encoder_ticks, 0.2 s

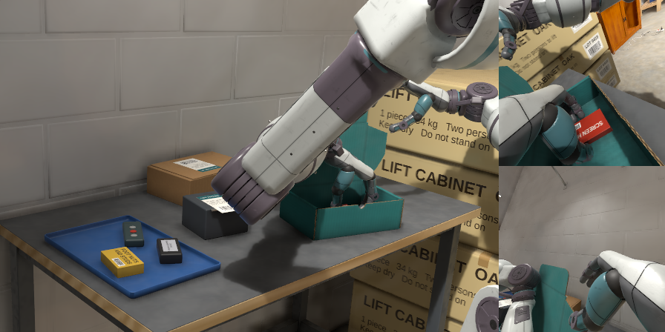R joints 34 24 -11 88 102 -60 -43, 716 -101 258, 8 79 -60, 55 47 69, 67, tips 22 15 153, 29 101 154, 6 102 154. L joints 41 26 -45 91 65 -69 -44, 615 17 29, 0 0 -100, -16 99 0, 58, tips 21 -18 153, 30 -97 155, 6 -97 155. Torso joints 555. Base. Camera -784 747 571, 92 -29 -27, -29 -96 6
2433,2318,1922,3055,3211,1366,1555,67,22,15,153,29,101,154,6,102,154,2516,2347,1541,3087,2783,1259,1550,58,21,-18,153,30,-97,155,6,-97,155,555,0,0,2048

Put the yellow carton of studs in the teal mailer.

2433,2319,1922,3055,3211,1366,1555,67,22,15,153,29,101,154,6,103,154,2526,2353,1546,3110,2786,1240,1571,59,21,-18,154,30,-98,155,6,-98,155,555,0,0,2048
